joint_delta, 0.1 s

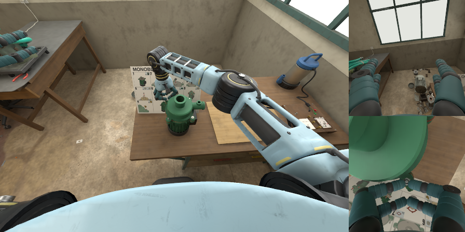R joints 80 -5 -84 44 -101 94 123, 542 5 194, -9 -9 -99, -27 96 -6, 3, tips 19 -10 110, 19 10 109, -19 7 109, -19 -7 109. L joints -7 47 47 137 -128 60 -83, 477 426 527, 100 4 -7, 3 -99 -14, 112, tips 19 66 131, 19 -66 131, -19 -66 131, -19 66 131. Torso joints 769. Base. Camera 123 -3 675, 53 -4 -84, -8 -100 0

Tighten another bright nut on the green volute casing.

R502493492498508495278506t500497500i500504501m500502500r500498499 Li500500500m500500500 B500500500
